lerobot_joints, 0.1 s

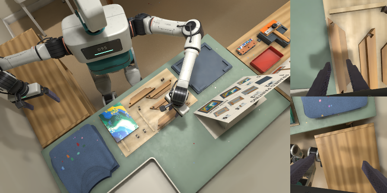R joints 131 81 -97 120 114 -115 44, 310 -370 206, 0 0 -100, 0 -100 0, 128. L joints 118 40 -126 85 -67 77 -33, 525 276 75, 0 0 -100, -93 -37 0, 42. Torso joints 262. Base. Camera 764 84 1027, -37 6 -93, 29 95 -5
{"right_j1.pos": 130.6, "right_j2.pos": 80.5, "right_j3.pos": -96.6, "right_j4.pos": 119.8, "right_j5.pos": 113.8, "right_j6.pos": -115.0, "right_j7.pos": 44.3, "right_grip.pos": 100, "left_j1.pos": 118.4, "left_j2.pos": 40.2, "left_j3.pos": -125.5, "left_j4.pos": 84.6, "left_j5.pos": -66.9, "left_j6.pos": 77.0, "left_j7.pos": -33.4, "left_grip.pos": 33, "t1.pos": 262.0, "forward.pos": 0.0, "left.pos": 0.0, "turn_left.pos": 0.0}

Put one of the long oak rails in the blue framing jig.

{"right_j1.pos": 130.6, "right_j2.pos": 80.5, "right_j3.pos": -96.6, "right_j4.pos": 119.8, "right_j5.pos": 113.8, "right_j6.pos": -115.0, "right_j7.pos": 44.3, "right_grip.pos": 100, "left_j1.pos": 118.3, "left_j2.pos": 40.2, "left_j3.pos": -125.5, "left_j4.pos": 84.6, "left_j5.pos": -67.0, "left_j6.pos": 76.8, "left_j7.pos": -33.4, "left_grip.pos": 33, "t1.pos": 262.0, "forward.pos": 0.0, "left.pos": 0.0, "turn_left.pos": 0.0}
